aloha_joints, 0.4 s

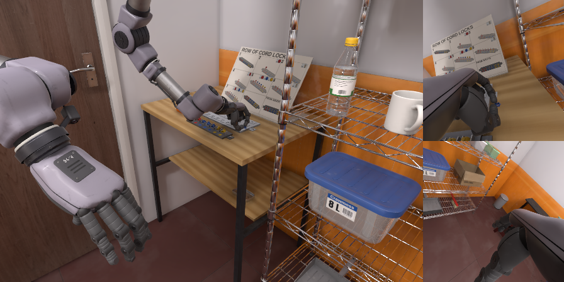R joints -58 0 137 0 -42 0, 167 -270 969, 0 0 -100, 100 0 0, 96, tips 15 -12 123, 26 105 124, 5 106 125, -16 106 122, -40 102 103. L joints -39 10 86 -67 -47 138, 201 435 841, 33 18 -93, -20 -94 -26, 0, tips 16 -36 108, 21 -53 110, 5 -44 66, -12 -41 60, -27 -39 53. Torso joints 638. Base. Camera 423 -503 1273, -32 83 -45, 94 35 -1
[-0.672, 0.170, 1.499, -1.170, -0.813, 2.403, 0.00, 0.016, -0.036, 0.108, 0.021, -0.053, 0.110, 0.005, -0.044, 0.066, -0.012, -0.041, 0.060, -0.027, -0.039, 0.053, -1.010, 0.000, 2.393, 0.000, -0.738, 0.001, 1.00, 0.015, -0.012, 0.123, 0.026, 0.105, 0.124, 0.005, 0.106, 0.125, -0.016, 0.106, 0.122, -0.040, 0.102, 0.103, 0.638, 0.000, 0.000, 0.000]

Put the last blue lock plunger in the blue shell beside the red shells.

[-0.751, 0.217, 1.465, -1.402, -0.796, 2.397, 0.00, 0.017, -0.040, 0.106, 0.021, -0.049, 0.108, 0.005, -0.044, 0.066, -0.011, -0.041, 0.059, -0.027, -0.039, 0.053, -1.010, 0.000, 2.393, -0.001, -0.737, 0.001, 1.00, 0.015, -0.012, 0.123, 0.026, 0.105, 0.124, 0.005, 0.106, 0.125, -0.016, 0.106, 0.122, -0.040, 0.102, 0.103, 0.638, 0.000, 0.000, 0.000]
